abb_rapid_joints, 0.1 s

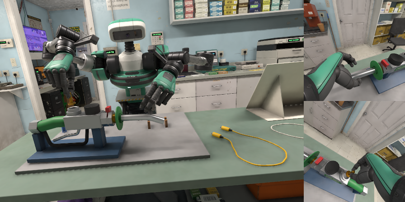R joints 126 36 -102 80 81 -70 50, 665 -161 229, -1 1 -100, 100 -6 -1, 0, tips 15 37 125, 16 57 125, 7 45 63, -10 43 56, -22 42 51. L joints 95 44 -78 84 86 -44 46, 677 89 170, 2 -60 -80, -100 6 -7, 46, tips 15 -16 124, 24 -78 125, 6 -78 125, -10 -40 66, -21 -39 60. Torso joints 179. Base. Camera 1233 111 329, -97 0 -26, 2 100 -9
T_ROB_R: MoveAbsJ [125.6,36.4,-102.1,80.3,81.2,-70.3,49.9], vmax, fine, tool0;
T_ROB_R: g_MoveTo 0.0;
T_ROB_R: Set_thumb [15.1,37.1,124.7];
T_ROB_R: Set_index [15.9,57.0,125.3];
T_ROB_R: Set_middle [6.9,45.3,62.9];
T_ROB_R: Set_ring [-10.5,43.0,56.0];
T_ROB_R: Set_little [-22.1,41.7,50.9];
T_ROB_L: MoveAbsJ [95.5,44.4,-77.5,83.9,86.0,-43.8,45.8], vmax, fine, tool0;
T_ROB_L: g_MoveTo 46.4;
T_ROB_L: Set_thumb [14.8,-16.3,124.3];
T_ROB_L: Set_index [23.6,-77.7,125.1];
T_ROB_L: Set_middle [6.4,-77.7,125.1];
T_ROB_L: Set_ring [-10.0,-40.2,66.4];
T_ROB_L: Set_little [-21.1,-39.0,59.7];
Set_torso [178.8];
Set_base [0.0,0.0,0.0];

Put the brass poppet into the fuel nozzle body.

T_ROB_R: MoveAbsJ [125.8,36.9,-102.6,81.5,80.8,-69.7,50.8], vmax, fine, tool0;
T_ROB_R: g_MoveTo 0.5;
T_ROB_R: Set_thumb [17.1,50.5,120.3];
T_ROB_R: Set_index [17.8,44.7,120.7];
T_ROB_R: Set_middle [6.8,45.4,62.9];
T_ROB_R: Set_ring [-10.7,43.3,56.0];
T_ROB_R: Set_little [-21.7,41.7,50.8];
T_ROB_L: Set_thumb [14.8,-15.8,124.4];
T_ROB_L: Set_index [23.6,-77.7,125.0];
T_ROB_L: Set_middle [6.4,-77.8,125.0];
T_ROB_L: Set_ring [-9.9,-40.3,66.7];
T_ROB_L: Set_little [-20.8,-39.0,59.6];
Set_base [0.1,0.0,0.0];
